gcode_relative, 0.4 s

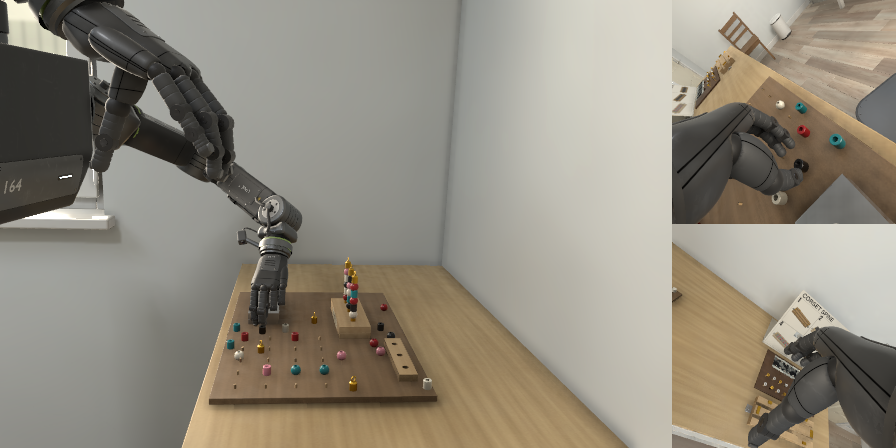R 434 -308 378, 0 0 -100, 100 0 0, 81, tips 13 -10 103, 18 89 104, 3 90 105, -11 90 102, -24 88 86. L 398 213 46, -1 0 -100, 0 100 0, 22, tips 12 -22 104, 20 -57 106, 5 -56 105, -8 -33 56, -17 -33 50. Base. Camera 608 -711 416, -8 98 -20, 100 9 3

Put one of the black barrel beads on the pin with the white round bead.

T2 G91 G1 X0.2 Y1.1 Z-16.7 A0.5 B-0.4 C0.0 S21.3
